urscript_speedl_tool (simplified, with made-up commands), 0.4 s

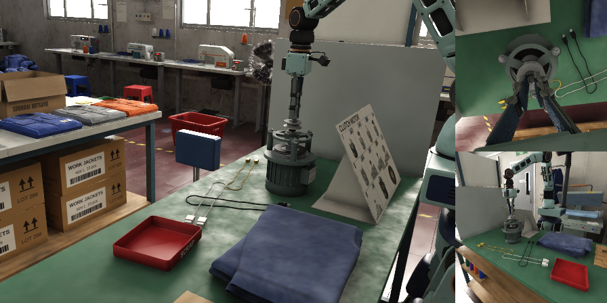R 223 258 1237, 0 100 -1, -40 -1 -92, 12. Base. Camera 520, 1 31 95, 100 -5 0

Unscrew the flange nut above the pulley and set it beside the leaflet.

speedl(in_tool([0.001, 0.000, 0.000, 0.00, 0.00, -0.72]), a=5)
rq_move(255)
set_base([0.000, 0.000, 0.000])
